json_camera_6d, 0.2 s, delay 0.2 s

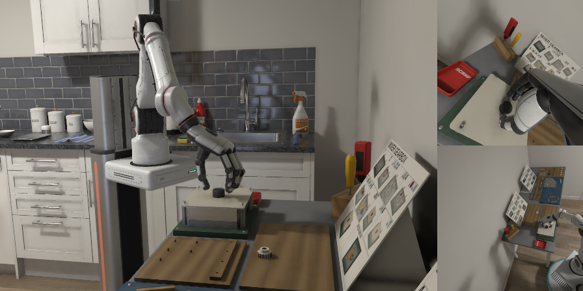R 0 120 1368, 2 98 17, 98 2 -21, 56, tips 21 28 176, 29 105 178, 5 105 178, -17 105 173, -39 108 155. Base. Camera 471, -2 -98 -17
{"arm": {"position": [0.000, 0.120, 1.368], "rotation": [0.212, -0.174, 0.962, 0.977, 0.016, -0.213], "gripper": 0.056, "thumb": [0.021, 0.028, 0.176], "index": [0.029, 0.105, 0.178], "middle": [0.005, 0.105, 0.178], "ring": [-0.017, 0.105, 0.173], "little": [-0.039, 0.108, 0.155]}, "base": [0.000, 0.000, 0.000]}

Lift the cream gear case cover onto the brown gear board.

{"arm": {"position": [0.000, 0.135, 1.370], "rotation": [0.213, -0.173, 0.962, 0.977, 0.015, -0.214], "gripper": 0.045, "thumb": [0.021, 0.032, 0.176], "index": [0.029, 0.099, 0.178], "middle": [0.005, 0.097, 0.178], "ring": [-0.017, 0.097, 0.173], "little": [-0.039, 0.100, 0.155]}, "base": [0.000, 0.000, 0.000]}
